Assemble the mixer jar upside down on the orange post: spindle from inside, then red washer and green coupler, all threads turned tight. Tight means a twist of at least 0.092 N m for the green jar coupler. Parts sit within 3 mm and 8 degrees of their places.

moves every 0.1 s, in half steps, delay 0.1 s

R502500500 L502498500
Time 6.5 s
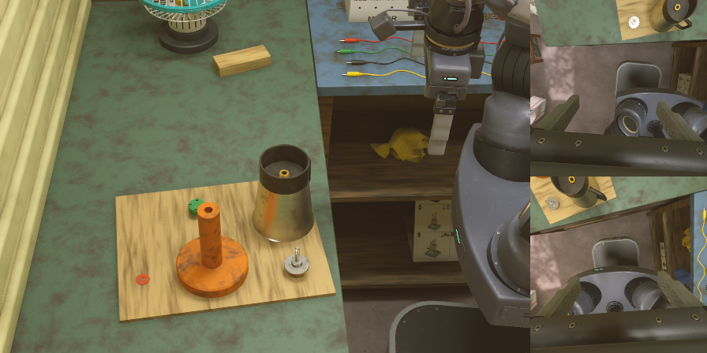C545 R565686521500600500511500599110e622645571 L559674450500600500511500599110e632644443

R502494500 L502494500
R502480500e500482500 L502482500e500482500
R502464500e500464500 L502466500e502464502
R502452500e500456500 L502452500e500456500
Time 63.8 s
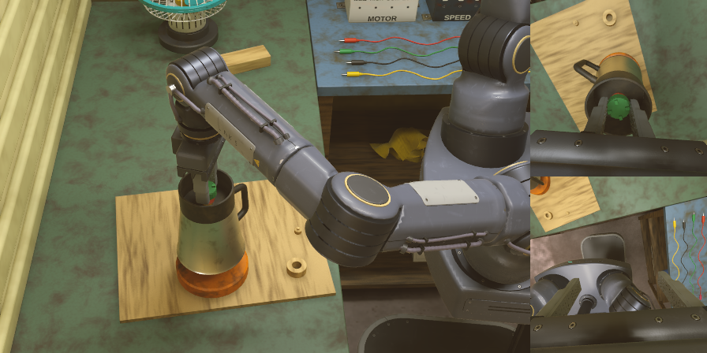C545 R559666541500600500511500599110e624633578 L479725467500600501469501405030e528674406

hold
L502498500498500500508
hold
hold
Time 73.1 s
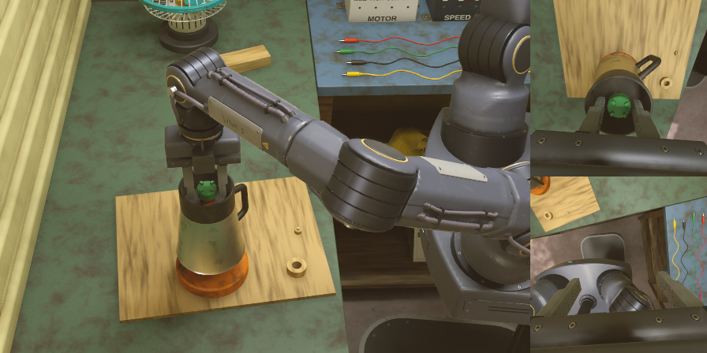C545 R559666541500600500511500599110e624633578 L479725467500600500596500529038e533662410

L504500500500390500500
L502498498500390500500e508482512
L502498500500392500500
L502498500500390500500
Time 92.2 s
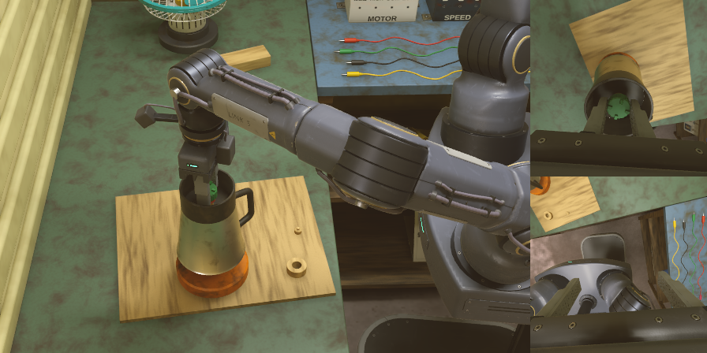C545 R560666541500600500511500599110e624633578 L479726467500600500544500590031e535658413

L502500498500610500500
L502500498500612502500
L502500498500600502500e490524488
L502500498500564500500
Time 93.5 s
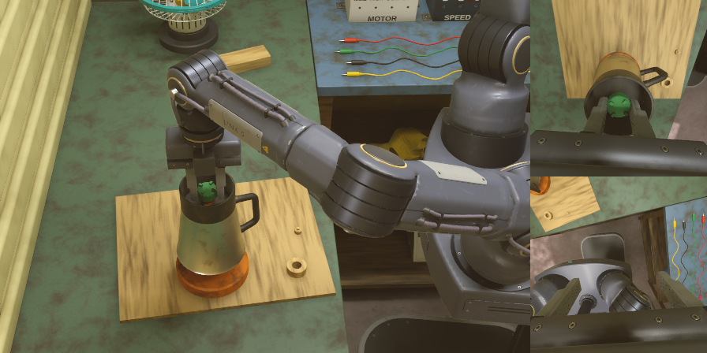C545 R559666541500600500511500599110e624633578 L479726466500600500600500503031e532665409

hold
hold
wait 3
L504500502
hold
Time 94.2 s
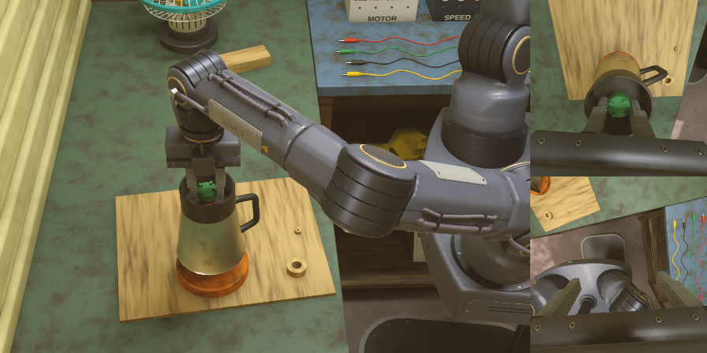C545 R559666541500600500511500599110e624633578 L479726466500600500600500503030e532665409

hold
L504500502500472500500
L504500502500446500513
L504500502500458500500
hold
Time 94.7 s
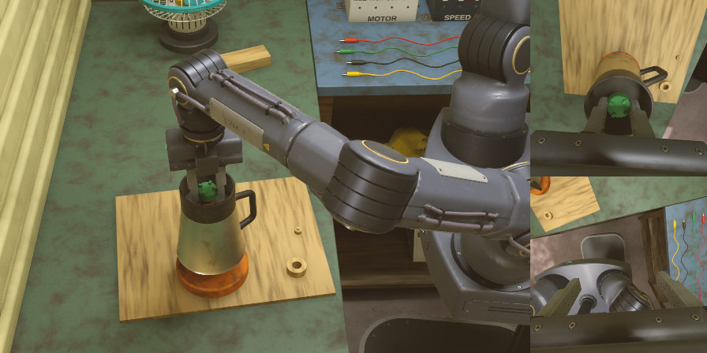C545 R559666541500600500511500599110e624633578 L479726467500600500597500522030e533663410

hold
hold
L502498500
L502494500
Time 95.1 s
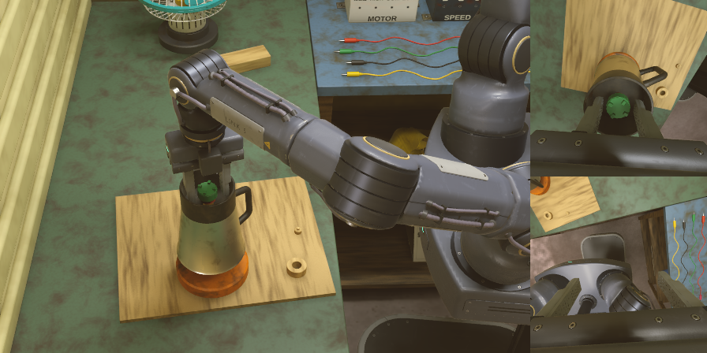C545 R559666541500600500511500599110e624633578 L479726467500600500596500529043e533663410

L502478500e500500500
L502458500
L502440498
L502428500
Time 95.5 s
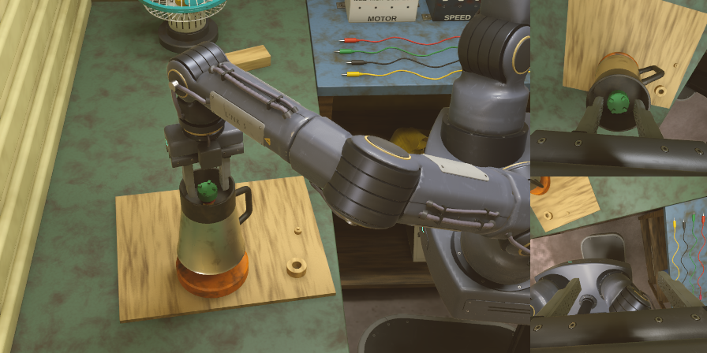C545 R559666541500600500511500599110e624633578 L479722467500600500596500529043e533662410

L502426500
L502428500
L502444498
L502460498e500496508
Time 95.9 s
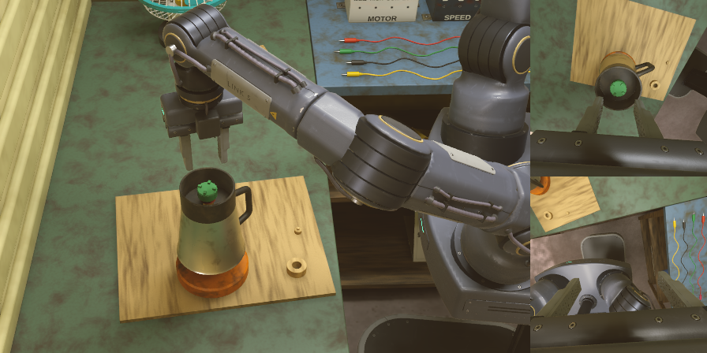C545 R560666541500600500511500599110e624633578 L479706467500600500596500529043e536657414

L502480500
hold
hold
hold
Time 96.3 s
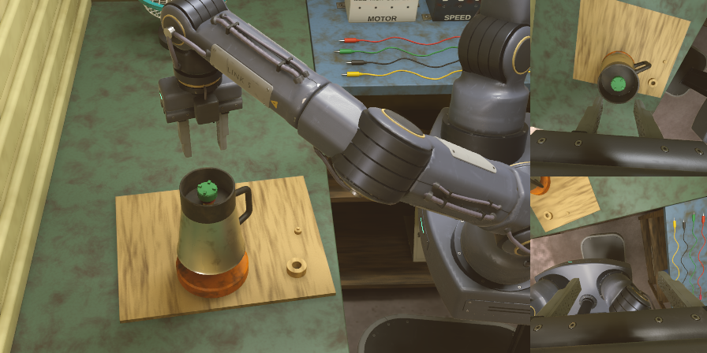C545 R559666541500600500511500599110e624633578 L479701467500600500596500529043e536656415

hold
hold
L502498498
hold
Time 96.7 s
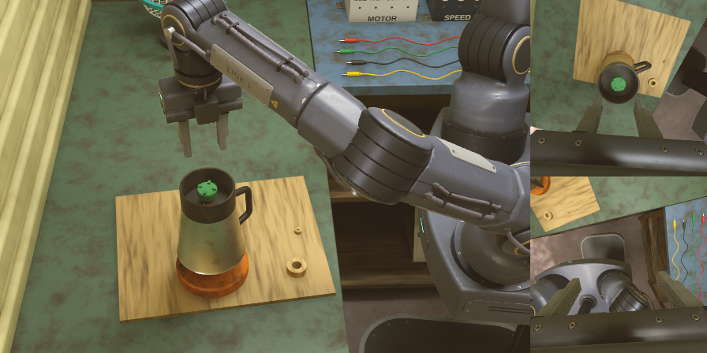C545 R559666541500600500511500599110e624633578 L479701467500600500596500529043e536656415

hold
hold
hold
hold
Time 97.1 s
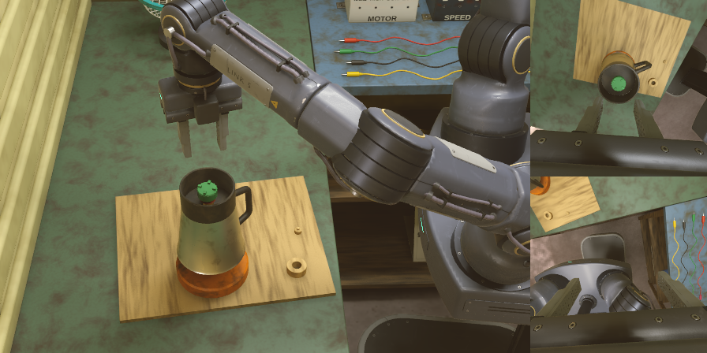C545 R559666541500600500511500599110e624633578 L479701467500600500596500529043e536656415

done
